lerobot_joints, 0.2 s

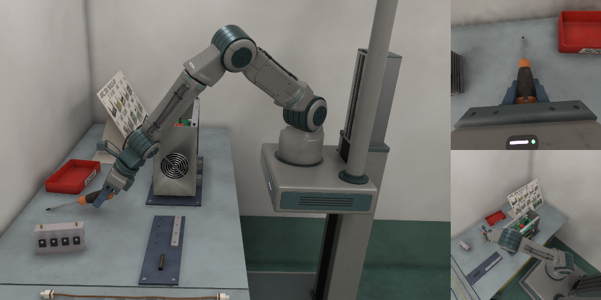R joints -39 51 -23 100 -33 -1 62, 677 198 41, 59 0 -81, 0 -100 1, 32. Torso joints 504. Base. Camera 388 1250 639, -6 -92 -38, -100 4 6
{"j1.pos": -39.2, "j2.pos": 50.9, "j3.pos": -23.2, "j4.pos": 100.1, "j5.pos": -33.1, "j6.pos": -1.4, "j7.pos": 62.5, "grip.pos": 29, "t1.pos": 504.0, "forward.pos": 0.0, "left.pos": 0.0, "turn_left.pos": 0.0}

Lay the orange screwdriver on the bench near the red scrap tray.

{"j1.pos": -39.2, "j2.pos": 50.8, "j3.pos": -23.1, "j4.pos": 100.1, "j5.pos": -33.1, "j6.pos": -1.4, "j7.pos": 62.4, "grip.pos": 28, "t1.pos": 504.1, "forward.pos": 0.0, "left.pos": 0.0, "turn_left.pos": 0.0}
